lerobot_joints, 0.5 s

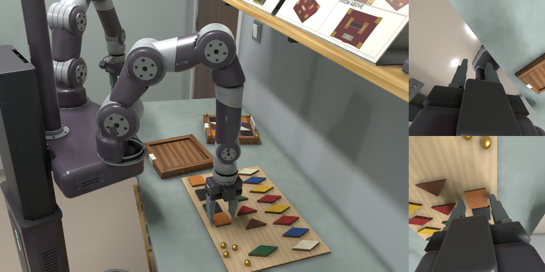R joints 37 25 35 115 -1 3 70, 282 -358 37, 0 0 -100, -96 29 -1, 58. L joints 35 12 23 115 1 29 -18, 325 369 160, 1 0 -100, 30 -95 0, 42. Torso joints 775. Base. Camera -314 -972 756, 56 67 -48, 79 -61 6
{"right_j1.pos": 37.4, "right_j2.pos": 25.5, "right_j3.pos": 35.5, "right_j4.pos": 115.2, "right_j5.pos": -0.7, "right_j6.pos": 3.5, "right_j7.pos": 70.0, "right_grip.pos": 62, "left_j1.pos": 34.7, "left_j2.pos": 12.3, "left_j3.pos": 23.4, "left_j4.pos": 114.9, "left_j5.pos": 1.0, "left_j6.pos": 28.8, "left_j7.pos": -18.3, "left_grip.pos": 45, "t1.pos": 775.3, "forward.pos": 0.0, "left.pos": 0.0, "turn_left.pos": 0.0}

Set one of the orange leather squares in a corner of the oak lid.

{"right_j1.pos": 37.1, "right_j2.pos": 26.2, "right_j3.pos": 38.7, "right_j4.pos": 112.1, "right_j5.pos": -7.5, "right_j6.pos": 2.6, "right_j7.pos": 76.9, "right_grip.pos": 62, "left_j1.pos": 34.7, "left_j2.pos": 12.3, "left_j3.pos": 23.4, "left_j4.pos": 114.9, "left_j5.pos": 1.0, "left_j6.pos": 28.8, "left_j7.pos": -18.3, "left_grip.pos": 45, "t1.pos": 775.3, "forward.pos": -0.1, "left.pos": 0.2, "turn_left.pos": 0.0}
